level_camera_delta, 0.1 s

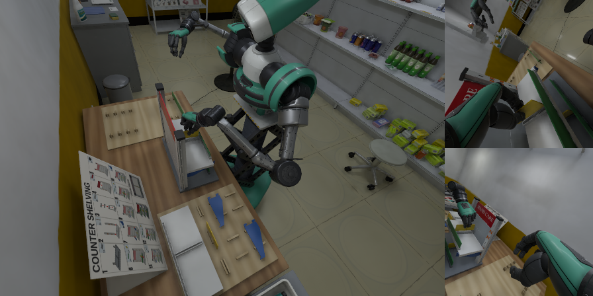R -185 492 1051, -12 85 -51, -48 -50 -72, 24, tips 15 27 124, 24 66 125, 6 66 125, -10 41 66, -21 39 60. L -91 649 653, -36 93 -7, 46 11 -88, 0, tips 15 -41 124, 23 -53 125, 7 -55 125, -10 -42 56, -22 -42 51. Base. Camera 1582, 7 75 66, 100 -9 0

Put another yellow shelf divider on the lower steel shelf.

R500500500500500500499i499499500m500499500r500500499l500500500 L499500500500500501500t503482493i498510496m499508497r500500500l501501501
